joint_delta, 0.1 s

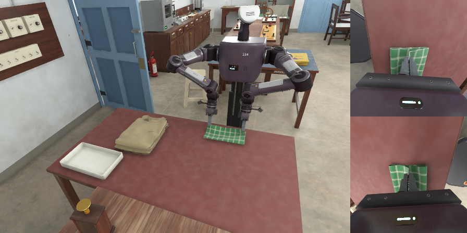R joints 91 36 -126 127 -58 -41 82, 366 -136 60, 35 0 -94, -93 -4 -35, 2. L joints 83 29 -116 124 -69 -43 95, 357 93 60, 35 0 -93, 93 4 35, 2. Torso joints 775. Base. Camera 1543 157 932, -76 -36 -55, -38 92 -7

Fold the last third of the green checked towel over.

R477494481510518438505498 L480483478503501443526498
